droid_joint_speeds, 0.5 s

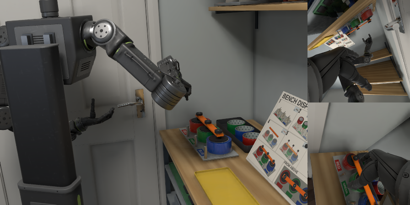R joints -23 47 14 128 24 -76 47, 387 -400 192, 0 0 -100, 89 -45 0, 48, tips 13 -3 104, 12 80 106, 5 36 62, -8 33 56, -18 33 50. L joints -20 10 -36 91 138 -60 56, 251 -72 204, 28 -39 88, -1 91 41, 81, tips 13 10 103, 18 -89 104, 3 -90 105, -11 -90 102, -24 -88 86. Torso joints 922. Base. Camera -1088 -735 607, 92 29 -27, 28 -96 -7

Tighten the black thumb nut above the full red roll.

done
